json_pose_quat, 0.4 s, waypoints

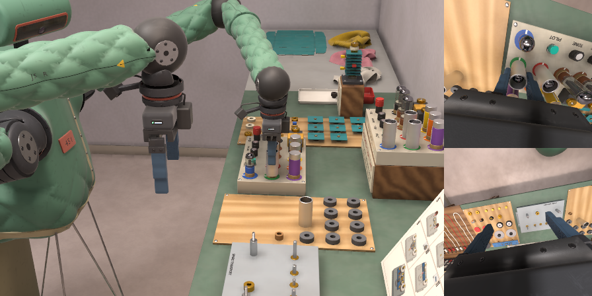R 508 -539 347, 0 0 -100, 0 100 0, 110. L 685 27 93, 0 1 -100, 5 100 1, 32. Base. Camera 676 -1408 793, -8 90 -42, 100 7 -3
{"right": {"position": [0.508, -0.539, 0.347], "rotation": [0.001, 0.000, -1.000, -0.001], "gripper": 0.110}, "left": {"position": [0.685, 0.027, 0.093], "rotation": [0.000, 0.026, 1.000, 0.003], "gripper": 0.032}, "base": [0.000, 0.000, 0.000]}

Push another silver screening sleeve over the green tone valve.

{"right": {"position": [0.507, -0.539, 0.347]}, "left": {"position": [0.684, 0.027, 0.074], "rotation": [0.001, 0.026, 1.000, 0.002], "gripper": 0.022}}
